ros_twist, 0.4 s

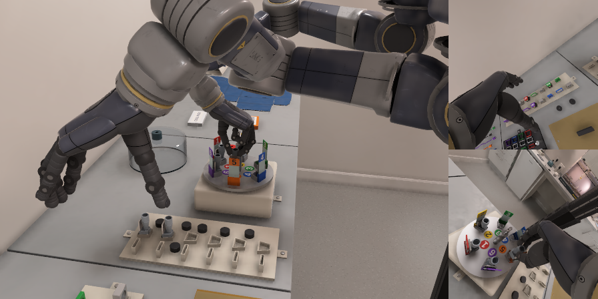R 432 -178 168, 0 0 -100, -97 -26 0, 10, tips 14 33 124, 24 58 125, 6 58 125, -10 43 56, -22 42 51. L 498 344 359, 0 0 -100, -100 0 0, 96, tips 15 12 123, 21 -106 124, 4 -106 125, -13 -107 122, -28 -104 102. Base. Camera 302 710 612, 16 -88 -44, -98 -18 1

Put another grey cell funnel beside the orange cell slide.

right_twist: {linear: {x: 0.001, y: -0.001, z: -0.005}, angular: {x: 0.00, y: 0.00, z: 0.00}}
right_gripper: {position: 0.000}
right_thumb: {thumb_x: 0.000, thumb_y: 0.000, thumb_z: 0.000}
right_index: {index_x: 0.000, index_y: 0.000, index_z: 0.000}
right_middle: {middle_x: 0.000, middle_y: 0.000, middle_z: 0.000}
right_ring: {ring_x: 0.000, ring_y: 0.000, ring_z: 0.000}
right_little: {little_x: 0.000, little_y: 0.000, little_z: 0.000}
left_twist: {linear: {x: 0.000, y: 0.000, z: 0.000}, angular: {x: 0.00, y: 0.00, z: 0.00}}
left_gripper: {position: 0.096}
left_thumb: {thumb_x: 0.000, thumb_y: 0.000, thumb_z: 0.000}
left_index: {index_x: 0.000, index_y: 0.000, index_z: 0.000}
left_middle: {middle_x: 0.000, middle_y: 0.000, middle_z: 0.000}
left_ring: {ring_x: 0.000, ring_y: 0.000, ring_z: 0.000}
left_little: {little_x: 0.000, little_y: 0.000, little_z: 0.000}
cmd_vel: {linear: {x: 0.000, y: 0.000}, angular: {z: 0.000}}
